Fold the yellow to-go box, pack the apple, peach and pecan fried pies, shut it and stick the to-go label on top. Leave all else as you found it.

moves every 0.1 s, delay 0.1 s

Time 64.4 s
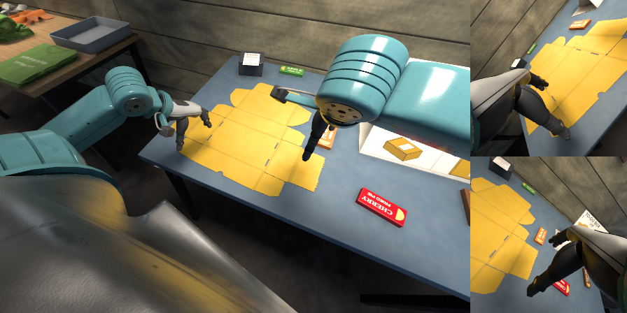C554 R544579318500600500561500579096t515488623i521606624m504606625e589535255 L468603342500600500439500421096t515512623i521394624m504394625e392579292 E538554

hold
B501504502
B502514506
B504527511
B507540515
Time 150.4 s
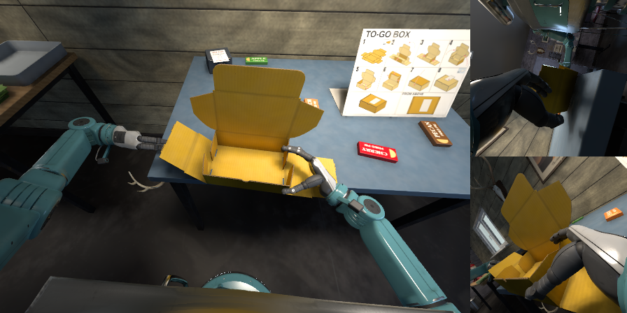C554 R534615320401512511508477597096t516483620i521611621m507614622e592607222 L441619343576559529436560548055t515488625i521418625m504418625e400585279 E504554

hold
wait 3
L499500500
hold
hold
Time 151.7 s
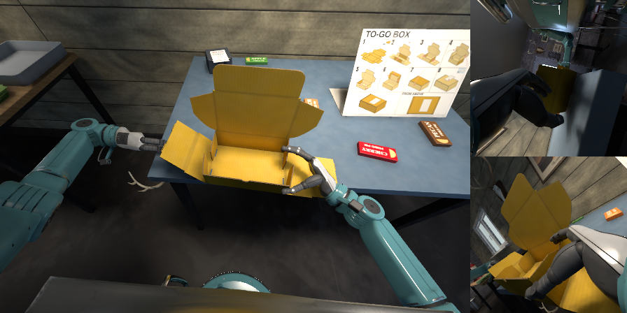C554 R534615320401512511508477597096t516484621i521609622m507613622e592607222 L442619342575559529435559548055t515488625i521418625m504418625e400586278 E504554

Rt500528504i499484503m497489502
Rt500521503i500488503m497488503
Rt500507502i500499502m497493503
R501502502t500499502m498495503
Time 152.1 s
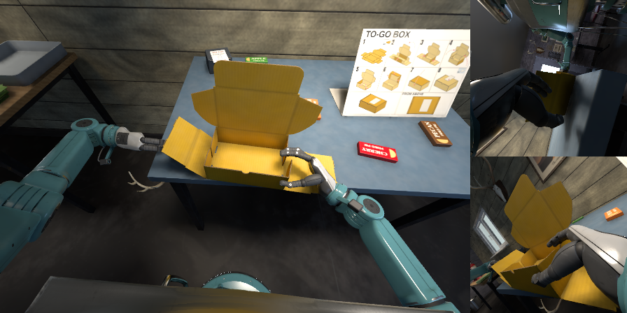C554 R534616320401512511508478597073t515509626i520591626m505602624e592607223 L442619342575559529435559548055t515488625i521418625m504418625e400586278 E504554

Rt500499500i500498500m499492501
R500501501t500487498i500508498m500504500
Rt500482496i500511497
Rt500480496i500519495m500511499
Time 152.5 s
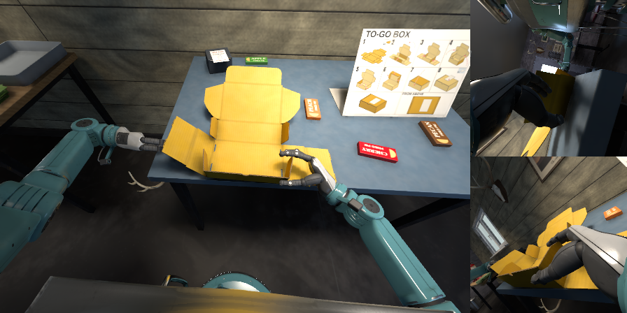C554 R534616321401512511508478597082t515502626i521597626m504600626e592607223 L442619342575559529435559548055t515488625i521418625m504418625e400586278 E504554

Ri500511497
Ri500504499
R500500500i500498500
R500500499i500497501
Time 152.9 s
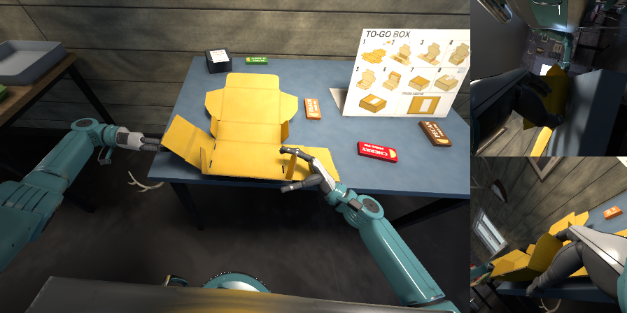C554 R534616321401512511508479597096t515486622i521610623m504608625e592607223 L442619342575559529435559548055t515488625i521418625m504418625e400586278 E504554

R499499498 L500499499
R499499498
L500499499
hold
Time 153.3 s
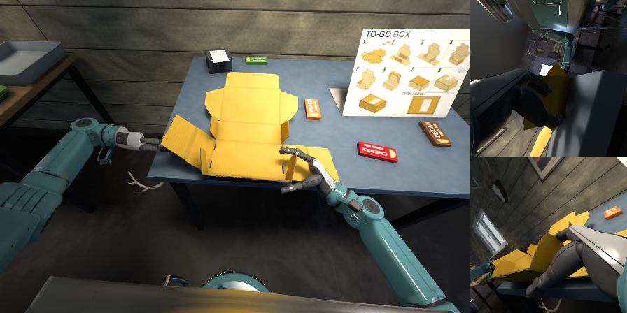C554 R534616320401512511508479597096t515486622i521608623m504608625e592607222 L442619342575559529435559548055t515488625i521418625m504418625e400586277 E504554

hold
hold
hold
R500500499
R500499498
